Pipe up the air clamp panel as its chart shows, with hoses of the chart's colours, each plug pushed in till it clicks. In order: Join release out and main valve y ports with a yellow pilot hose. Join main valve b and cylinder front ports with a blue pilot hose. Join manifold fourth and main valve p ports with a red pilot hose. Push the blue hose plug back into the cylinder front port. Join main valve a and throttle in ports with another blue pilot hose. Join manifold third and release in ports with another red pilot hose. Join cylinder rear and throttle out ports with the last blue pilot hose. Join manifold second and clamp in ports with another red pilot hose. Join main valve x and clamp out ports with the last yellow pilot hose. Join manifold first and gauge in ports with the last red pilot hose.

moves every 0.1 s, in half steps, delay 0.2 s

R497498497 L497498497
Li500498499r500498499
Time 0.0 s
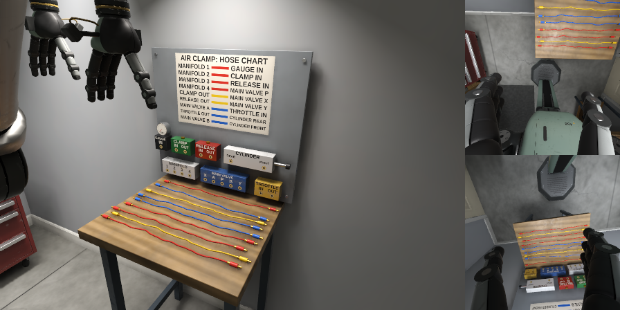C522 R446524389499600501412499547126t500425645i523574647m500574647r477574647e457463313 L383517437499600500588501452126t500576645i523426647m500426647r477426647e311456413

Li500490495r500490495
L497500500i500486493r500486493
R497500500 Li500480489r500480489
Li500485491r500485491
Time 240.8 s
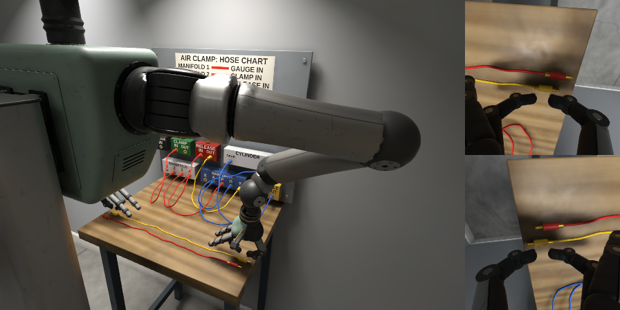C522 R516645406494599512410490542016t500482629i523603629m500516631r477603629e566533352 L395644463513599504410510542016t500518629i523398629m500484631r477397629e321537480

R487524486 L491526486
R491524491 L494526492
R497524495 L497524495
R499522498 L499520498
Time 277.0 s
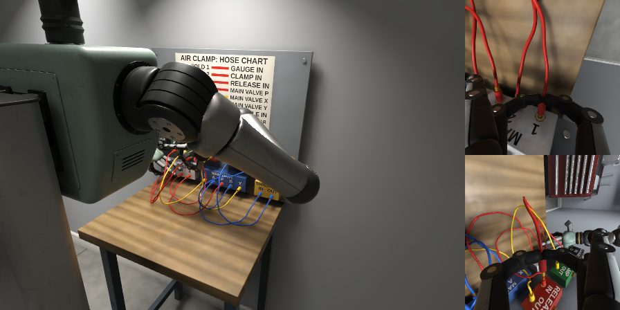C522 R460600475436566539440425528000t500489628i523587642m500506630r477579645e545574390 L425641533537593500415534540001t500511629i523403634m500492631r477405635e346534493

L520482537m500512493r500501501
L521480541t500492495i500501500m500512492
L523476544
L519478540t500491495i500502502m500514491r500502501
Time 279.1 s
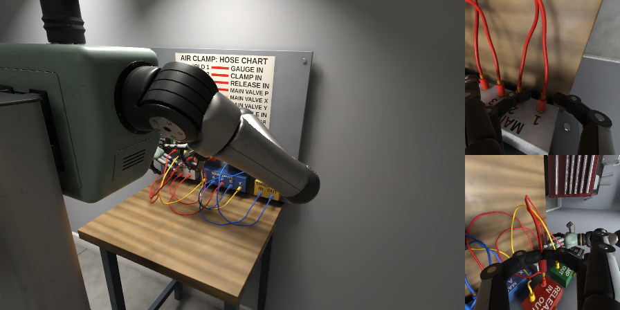C522 R460600476436566539440425528000t500489628i523587642m500506630r477579645e545574389 L425639535538593501415534540043t500530637i523399631m500470639r477400631e346533493

L500498496
L497492495m500497500
L495484494r500499500
L488476493t500501500
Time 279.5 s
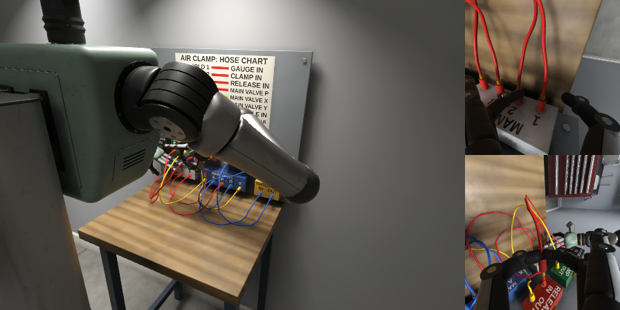C522 R460600476436566539440425528000t500489628i523587642m500506630r477579645e545574390 L425639535538593501415534540060t500540638i523397629m500463640r477398629e346533493

L483472488501496502500m500500501
L478472482501488506500m500501500
L471476472501480511500m500501500
L467478467500474513500
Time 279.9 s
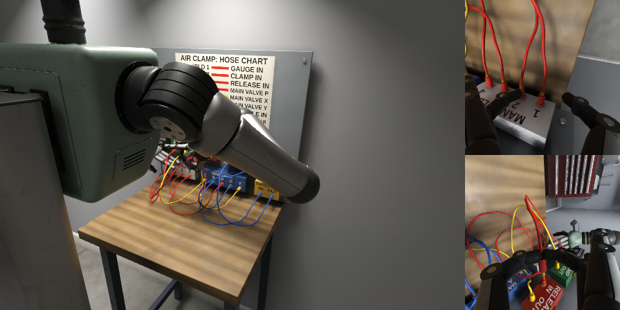C522 R460600476436566539440425528000t500489628i523587642m500506630r477579645e545574390 L422634533537593503413533538063t500541638i523397629m500460640r477397629e342530492

L465478463501472515500
L462476461501470515500e484482494
L459470455499466516500e487478495
R488498503 L455458446497460517500
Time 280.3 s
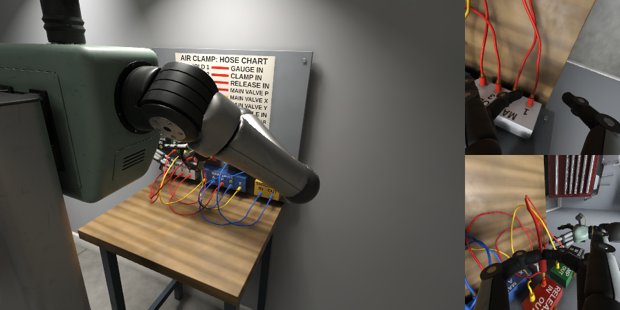C522 R460600476436566539440425528000t500489628i523587642m500506630r477579645e545574390 L414630526526596509405524520062t500541638i523397629m500461640r477397629e335528490

R472498511 L451444439495456518500
R448498520 L448438436494454516500
R426498531 L445436435492454517500
R411498540 L443446430492464515500e486464489
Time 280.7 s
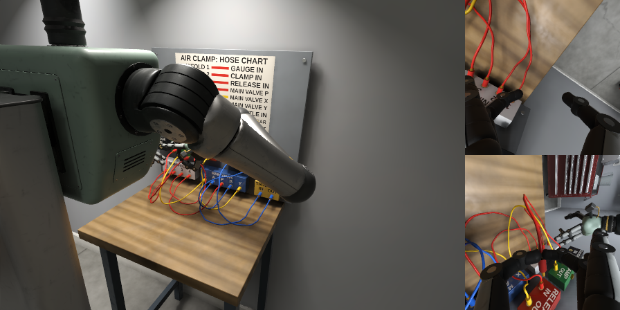C522 R456600478436566539440425528000t500489628i523587642m500506630r477579645e543575392 L404620515511599512401512490062t500541638i523397629m500461640r477397629e330523487

R405496543 L442460424492476511500e478460482
R401496542502500499500 L440478415490494507500e462470471
R402496540 L441496413491512504500e450492464
R402496542 L443510412492524502500
